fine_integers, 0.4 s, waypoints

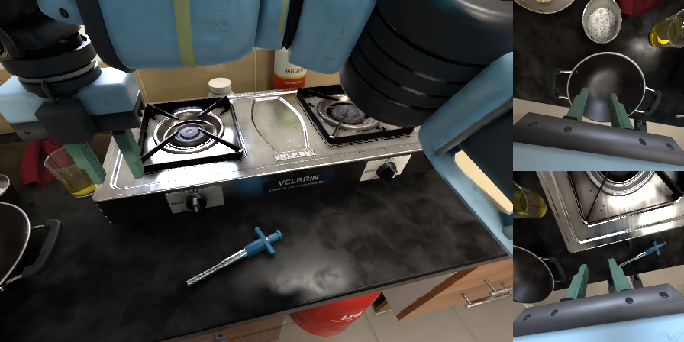R 476 113 1009, 0 0 -100, -1 -100 0, 38. L 479 407 1005, 1 0 -100, -1 -100 0, 38. Base. Head -12 45. Camera 218 -16 1233, 69 -15 -71, -21 -98 0
47590,11270,100905,31376,-141,-27,3755,47901,40685,100458,31404,-142,150,3754,0,0,0,-2103,7867

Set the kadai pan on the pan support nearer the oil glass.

47595,11192,100923,31381,-146,-25,3755,47890,40607,100515,31409,-145,150,3754,-185,5959,62,-2086,7860
